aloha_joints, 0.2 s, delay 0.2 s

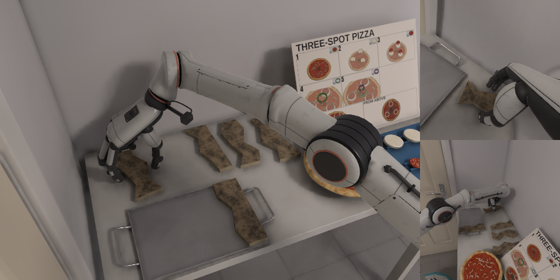R joints 19 62 34 13 81 -95, 849 -125 34, 1 1 -100, 71 70 2, 75, tips 21 18 177, 34 114 178, 9 115 177, -14 57 94, -30 55 84. Torso joints 442. Base. Camera 403 384 726, 31 -67 -68, -91 -41 -1
[0.324, 1.086, 0.599, 0.226, 1.418, -1.666, 0.55, 0.021, 0.018, 0.177, 0.034, 0.114, 0.178, 0.009, 0.115, 0.177, -0.014, 0.057, 0.094, -0.030, 0.055, 0.084, 0.442, 0.000, 0.000, 0.000]

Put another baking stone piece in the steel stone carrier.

[0.323, 1.088, 0.622, 0.241, 1.390, -1.670, 0.55, 0.021, 0.019, 0.177, 0.034, 0.114, 0.178, 0.009, 0.115, 0.178, -0.014, 0.057, 0.094, -0.030, 0.055, 0.084, 0.442, 0.000, 0.000, 0.000]
